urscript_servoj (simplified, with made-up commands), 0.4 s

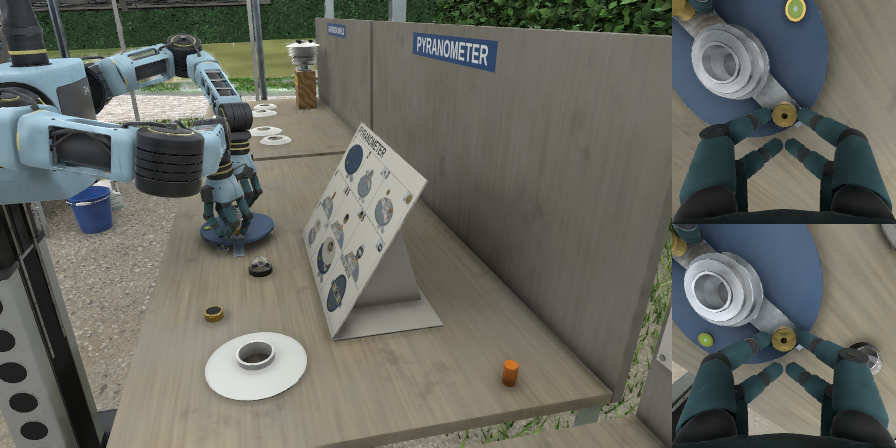R joints 82 28 -95 115 -103 81 -46, 377 -29 53, 4 5 -100, 68 -73 -1, 26, tips 19 -21 131, 19 21 131, -19 9 127, -19 -9 127. L joints 106 40 -122 114 -83 63 -154, 404 126 53, -4 -7 -100, -74 68 -1, 25, tips 18 21 130, 19 -21 131, -19 -9 127, -19 9 127. Torso joints 720. Base. Camera 436 -1040 498, 16 90 -41, 98 -19 -3
right: servoj([1.4232, 0.4922, -1.6661, 1.9988, -1.8021, 1.4222, -0.7956])
right: rq_move(196)
right: set_thumb([0.019, -0.021, 0.131])
right: set_index([0.019, 0.021, 0.131])
right: set_middle([-0.019, 0.009, 0.127])
right: set_ring([-0.019, -0.009, 0.127])
left: servoj([1.8569, 0.6911, -2.1285, 1.9963, -1.4457, 1.0969, -2.6830])
left: rq_move(197)
left: set_thumb([0.018, 0.021, 0.130])
left: set_index([0.019, -0.021, 0.131])
left: set_middle([-0.019, -0.009, 0.127])
left: set_ring([-0.019, 0.009, 0.127])
set_torso([0.720])
set_base([0.000, 0.000, 0.0000])

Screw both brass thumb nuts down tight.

right: servoj([1.4576, 0.5635, -1.6993, 1.9368, -1.6779, 1.2861, -1.9262])
right: rq_move(192)
right: set_index([0.019, 0.022, 0.131])
right: set_middle([-0.019, 0.020, 0.131])
right: set_ring([-0.019, -0.020, 0.131])
left: servoj([1.9144, 0.8040, -2.2104, 2.1727, -1.5987, 0.9636, -1.5016])
left: rq_move(194)
left: set_middle([-0.019, -0.019, 0.130])
left: set_ring([-0.019, 0.020, 0.130])
set_base([0.000, 0.000, 0.0002])
